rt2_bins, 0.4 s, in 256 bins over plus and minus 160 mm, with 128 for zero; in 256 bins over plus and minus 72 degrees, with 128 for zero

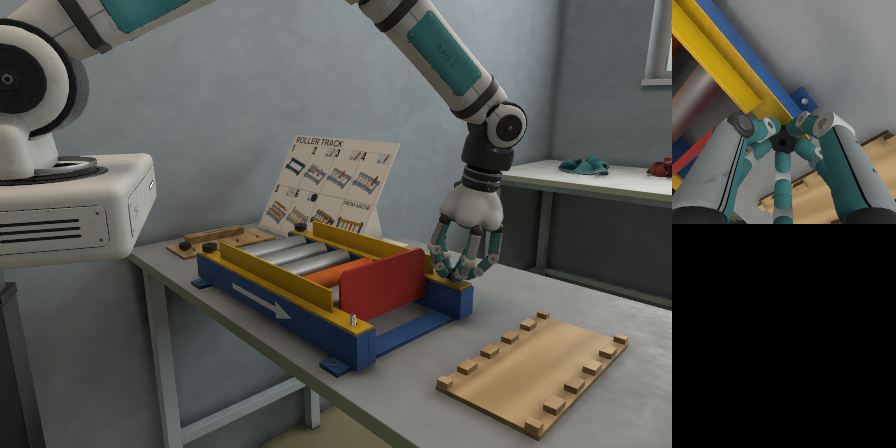R 647 75 87, -15 13 -98, 34 -92 -18, 23, tips 0 -20 147, 18 -6 145, 11 16 144, -13 15 145, -20 -7 147. Base. Camera 251 -632 378, 25 94 -26, 97 -26 -2

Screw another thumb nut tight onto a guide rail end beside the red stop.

0 128 128 128 112 134 49 242 128 128 128 128 127 129 129 128 129 128 128 128 128 128 128 128 128 128
